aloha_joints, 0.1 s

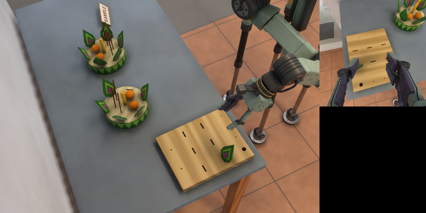R joints -107 74 50 106 83 97 17, 551 389 938, 59 -15 -79, -24 -97 0, 61. Torso joints 553. Base. Camera 933 843 1913, -17 -51 -84, -90 42 -7
[-1.872, 1.285, 0.864, 1.854, 1.447, 1.694, 0.300, 0.51, 0.553, 0.000, 0.000, 0.000]

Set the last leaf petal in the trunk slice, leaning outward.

[-1.960, 1.244, 0.883, 1.874, 1.522, 1.676, 0.266, 0.51, 0.553, 0.000, 0.000, 0.000]
